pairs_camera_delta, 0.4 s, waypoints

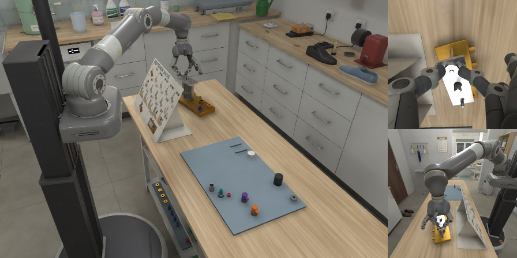R -64 -329 1828, 0 82 57, 95 -19 26, 21, tips 0 -24 175, 30 98 175, 0 20 177, -30 100 174. Base. Camera 936, 0 -82 -57

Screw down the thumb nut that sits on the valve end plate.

position x=+0 y=+0 z=+0 rotation rx=+0.3 ry=+28.9 rz=+19.9 grip=-15 thumb thumb_x=+0 thumb_y=+9 thumb_z=-3 index index_x=+0 index_y=-3 index_z=+1 middle middle_x=+0 middle_y=-10 middle_z=-4 ring ring_x=+0 ring_y=-4 ring_z=+1 | base forward=+0 left=+0 turn_left=+0.0
